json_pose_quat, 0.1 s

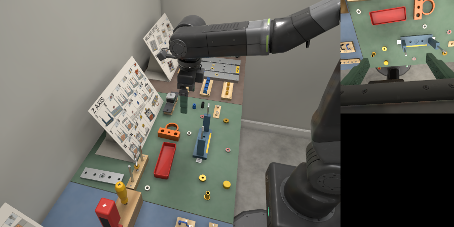R 495 -110 332, 0 0 -100, 0 -100 0, 110. Base. Camera 382 483 811, 21 -71 -67, -96 -27 -2
{"arm": {"position": [0.495, -0.110, 0.332], "rotation": [0.000, -1.000, 0.000, 0.001], "gripper": 0.110}, "base": [0.000, 0.000, 0.000]}

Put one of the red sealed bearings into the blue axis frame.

{"arm": {"position": [0.494, -0.119, 0.333], "gripper": 0.070}}
